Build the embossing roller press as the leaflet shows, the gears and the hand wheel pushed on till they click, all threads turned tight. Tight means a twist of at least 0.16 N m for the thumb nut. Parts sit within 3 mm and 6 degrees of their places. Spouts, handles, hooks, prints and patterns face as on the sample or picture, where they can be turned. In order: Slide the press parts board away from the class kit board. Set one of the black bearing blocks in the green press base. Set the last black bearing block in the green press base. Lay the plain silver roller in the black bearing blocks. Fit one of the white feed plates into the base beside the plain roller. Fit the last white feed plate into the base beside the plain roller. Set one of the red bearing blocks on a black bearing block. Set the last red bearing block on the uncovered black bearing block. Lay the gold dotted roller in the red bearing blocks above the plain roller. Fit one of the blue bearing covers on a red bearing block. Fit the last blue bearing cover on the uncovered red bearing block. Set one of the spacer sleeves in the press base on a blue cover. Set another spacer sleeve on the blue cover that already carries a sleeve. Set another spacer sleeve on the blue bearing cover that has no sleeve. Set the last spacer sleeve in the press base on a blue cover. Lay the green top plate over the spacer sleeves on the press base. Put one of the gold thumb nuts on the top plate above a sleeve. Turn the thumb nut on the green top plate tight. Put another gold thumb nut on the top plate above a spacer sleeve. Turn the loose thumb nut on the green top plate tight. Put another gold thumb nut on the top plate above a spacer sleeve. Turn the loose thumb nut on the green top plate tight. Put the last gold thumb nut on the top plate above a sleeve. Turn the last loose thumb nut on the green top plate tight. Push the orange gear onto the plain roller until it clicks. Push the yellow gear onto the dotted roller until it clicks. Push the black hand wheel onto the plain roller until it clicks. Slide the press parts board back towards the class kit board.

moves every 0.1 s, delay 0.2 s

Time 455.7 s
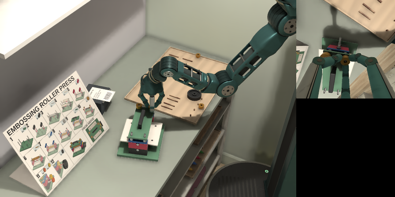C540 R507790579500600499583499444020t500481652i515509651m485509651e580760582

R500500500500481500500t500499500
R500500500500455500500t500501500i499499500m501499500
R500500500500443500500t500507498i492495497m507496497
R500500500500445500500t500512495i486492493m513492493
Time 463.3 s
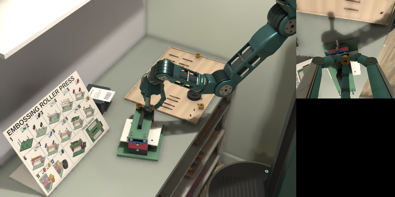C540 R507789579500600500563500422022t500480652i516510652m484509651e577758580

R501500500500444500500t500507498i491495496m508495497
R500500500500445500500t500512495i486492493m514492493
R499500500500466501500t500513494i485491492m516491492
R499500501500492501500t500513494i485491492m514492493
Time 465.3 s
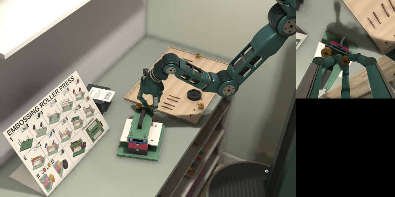C540 R507789579500600500596500471020t500481652i515509652m484509652e582762585

R499500500500535500500t500503499i497498499m504498499
R499500500501516500500t500499500i501500500m499500500
Rt500499500m499501500
R500500500t500498500i501500500m499501500
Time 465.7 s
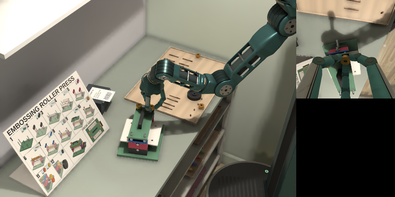C540 R507789579500600499562500422022t500480652i517510652m484509652e577758580

Rt500498500i501501500m498501500
R500500500t500498500i502501500
R500500500500496500500m499501499
R500500500499476500500m499501500
R501500500499455500500t500503500i497498500m503499500
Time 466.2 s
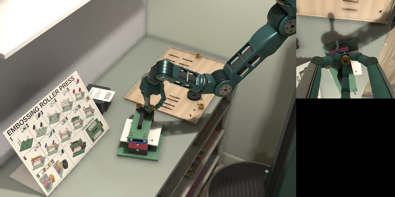C540 R507789579500600500561500420027t500478652i518511653m482511653e577757579

R501500501500444500500t500502499i497498499m502499499
R500499501500445501500t500506498i492495497m508496497
R499499501500465501500t500501500i499499500m501500500
R499500500500492500500t500505499i493496497m506497498
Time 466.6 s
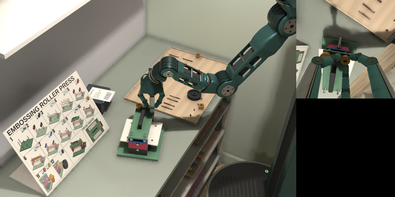C540 R507789579501600500593499462025t500478652i517510652m482510652e581761583

R500500500500522500500t500509496i488493494m512493494
R500501500500544500500t500508497i489493494m511493494
R500500499500554500500t500507497
R500500499500553500500t500506498i492495496m509495496
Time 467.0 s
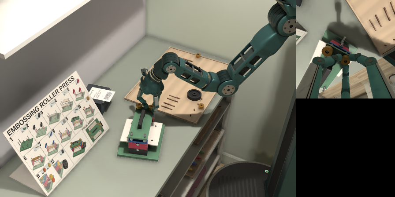C540 R507789579500600500598500479021t500481652i516509652m484509652e582762585

R499500500500536500500t500502499i497499499m503499499
R499500500501512500500t500500499i501500501m499501501
R500500500501480500500t500499500i501500500
R501500500500455500500t500501500i498499499m501500500
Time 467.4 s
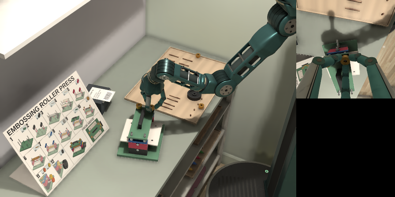C540 R507789579500600499563499423021t500480652i516509652m484509651e577758580

R501500501500444500500t500505499i493496497m505497498
R500500501500446500500t500509497i488493495m510494495
R499500500500466500500t500513494i485491492m515491492
R499500500500492500500t500509496i490494495m510494495
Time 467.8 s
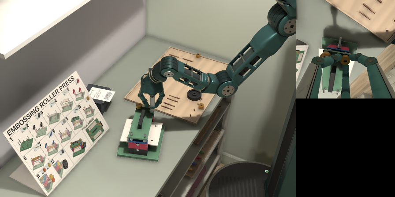C540 R507789579500600500593500463023t500479652i516510652m483510652e581761583

R500500500500521500500i489494494m511493494
R500500500500543500500t500509496i488493493m513492493
R500500499500554500500t500511495i486492492m514491492
R499500500500553501500t500509496i489494494m511493494
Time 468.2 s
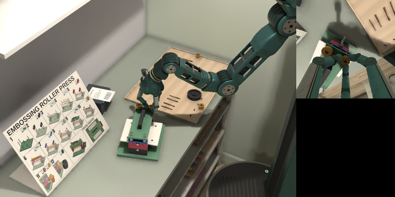C540 R507789579501600500598499479020t500481652i515509652m484509652e582762585

R499499500501536501500t500503499i497498499m504498499
R499499500501512500500t500499500i501500500m499500500
R500500501500481499500t500499500i501500500m498501500
R501500501500456499500t500502499i497498499m502499499
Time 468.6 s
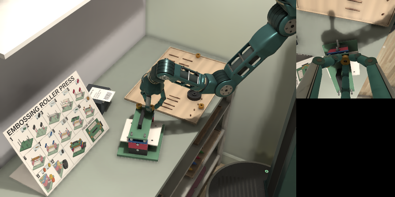C540 R507789579499600500564500423021t500480652i516509652m484509652e577758580

R501500501500444500500t500506498i491495496m508496497
R500500500500445501500t500511495i486492493m514492493
R499500500500465501500t500513494i484491491m516490491
R499500500500492500500t500511495i487492493m513493493
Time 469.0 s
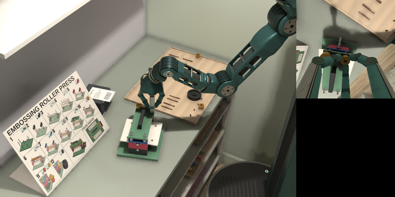C540 R507789579501600500593499462022t500480652i516509652m484509652e581761583

R500500500499522500500t500508497i489493495m511493495
R500500500499544500500t500509496i487492493m513492493
R500500500500554500500i489493494m511493494
R499500500501553500500t500508497i491495496m509495496
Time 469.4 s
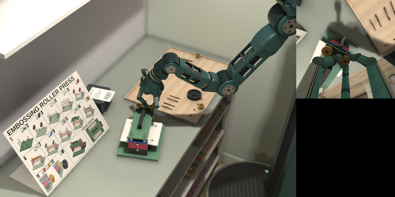C540 R507789579500600500598500479020t500481651i516509652m485509652e582762585

R499500500501535500500t500502499i497498499m503498499
R500500500501515500500t500499500i501500500m499500500
R500500501500504500500t500499500i501500500m499501500
Rt500498500i501501500m498501500
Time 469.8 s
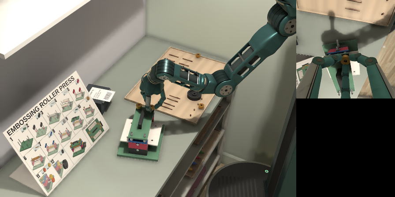C540 R507789579500600500564500423021t500480652i517510652m485509652e577758580

Rt500498500i501501500
R500500500
R500500500500496500500t500500499
R501500500500476500500t500501500
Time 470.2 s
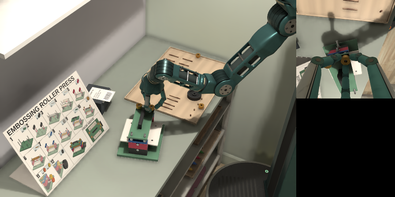C540 R507789579500600500561500420026t500478652i518510652m482510652e577758579

R501500500500455499500i498499500m502499500
R501500500500444500500t500503501
R500500500500445501500t500501501i499500500m499500500
R499500501500466501500t500503499i495497498m505497498
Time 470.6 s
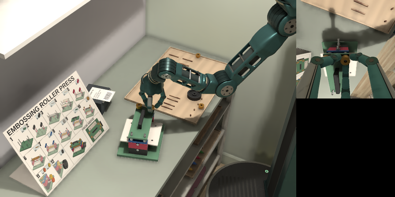C540 R507789579501600500583499444026t500478652i518511652m482510652e580760582

R499500501500492500500t500508496i488493494m511494495
R500500500499522500500t500510495i486492493m514492493
R500500500500544500500
R500499499500554500500i487493493m513492493
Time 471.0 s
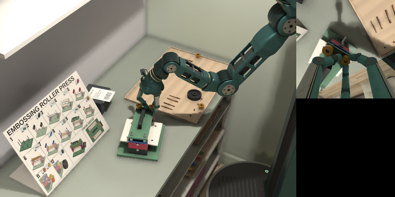C540 R507789579500600500600500491022t500480652i516510652m483510652e582762585

R499499500500553500500t500508497i490494495m511494495
R499499500501536500500t500503499i497498499m503498499
R499500500501512500500t500499500i501500500m499500500
R500500500500481500500t500499500i501501500m499501500
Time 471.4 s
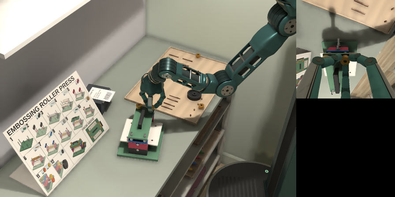C540 R507789579500600499577499437020t500480652i515509652m485509652e578759581

R500500501500456500500t500501500i497498499m502499499
R500500501500443500500t500507498i490494496m509495497
R500500500500445500500t500511495i485491492m515492493
R500500500500466501500t500513494i483490491m516491491
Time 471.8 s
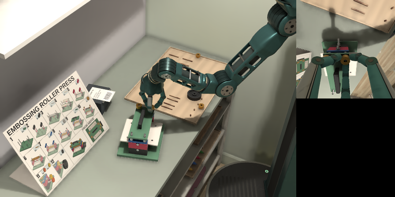C540 R507789579500600499583499444024t500479652i517510652m483510652e580760582

R499500501500492501500
R499500500500521500500t500511495i484491491
R500500500500543500500
R500500500500554500500
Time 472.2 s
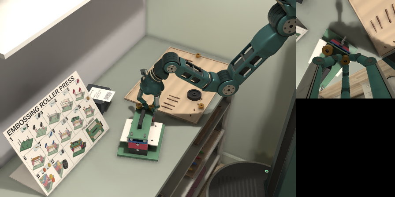C540 R507789579500600500599500490020t500481651i515509652m485509652e582762585

R499500501500554500500t500509496i488493494m511494494
R499499501500536500500t500503499i496498499m504498499
R499499500501512500500t500499500i501500500m500500501
R499500501501481500500t500499500i501501500m499500500
